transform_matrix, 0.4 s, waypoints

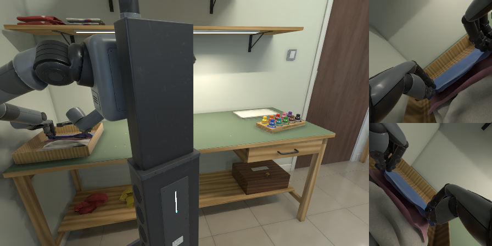R 606 151 60, 30 -13 -94, 92 -21 33, 0, tips 17 39 124, 24 51 124, 6 50 125, -13 47 121. L 682 310 58, 30 -15 -94, -84 43 -34, 0, tips 15 -41 124, 24 -52 125, 6 -52 125, -13 -48 121. Base. Camera -572 245 489, 76 -54 -36, -59 -81 -2
right matrix: 0.237 0.923 0.303 0.606 0.970 -0.206 -0.132 0.151 -0.059 0.325 -0.944 0.060; gripper: 0.000; thumb: 0.017 0.039 0.124; index: 0.024 0.051 0.124; middle: 0.006 0.050 0.125; ring: -0.013 0.047 0.121
left matrix: -0.458 -0.836 0.303 0.682 -0.889 0.432 -0.153 0.310 -0.003 -0.339 -0.941 0.058; gripper: 0.000; thumb: 0.015 -0.041 0.124; index: 0.024 -0.052 0.125; middle: 0.006 -0.052 0.125; ring: -0.013 -0.048 0.121
base: 0.000 0.000 0.000

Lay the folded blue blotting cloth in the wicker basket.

right matrix: 0.240 0.918 0.315 0.602 0.969 -0.206 -0.136 0.153 -0.060 0.337 -0.939 0.052; thumb: 0.021 0.070 0.108; index: 0.023 0.034 0.116; middle: 0.006 0.041 0.120; ring: -0.013 0.048 0.121
left matrix: -0.458 -0.833 0.310 0.677 -0.889 0.431 -0.155 0.311 -0.005 -0.347 -0.938 0.051; thumb: 0.021 -0.074 0.107; index: 0.022 -0.032 0.116; middle: 0.006 -0.044 0.120
